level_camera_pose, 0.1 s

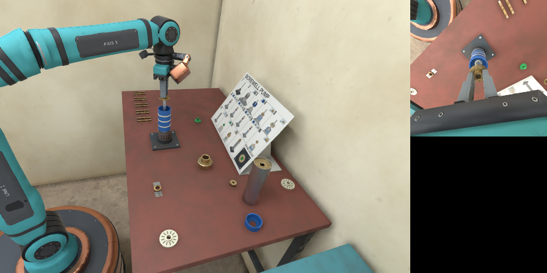R -119 388 805, 0 100 0, 13 0 99, 18. Camera 624, 6 58 81, 99 -11 0
R470597451500600500513500599018

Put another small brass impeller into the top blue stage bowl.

R470601452500600500513500599013
